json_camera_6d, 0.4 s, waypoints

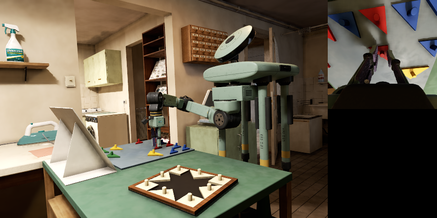R -35 186 1194, 5 100 6, 50 3 -87, 24. Base. Camera 294, -5 -100 -6
{"arm": {"position": [-0.035, 0.186, 1.194], "rotation": [0.866, -0.076, 0.494, 0.497, 0.030, -0.867], "gripper": 0.024}, "base": [0.000, 0.000, 0.000]}

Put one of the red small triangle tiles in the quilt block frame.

{"arm": {"position": [-0.034, 0.186, 1.195], "rotation": [0.861, -0.076, 0.502, 0.506, 0.029, -0.862], "gripper": 0.000}, "base": [0.000, 0.000, 0.000]}
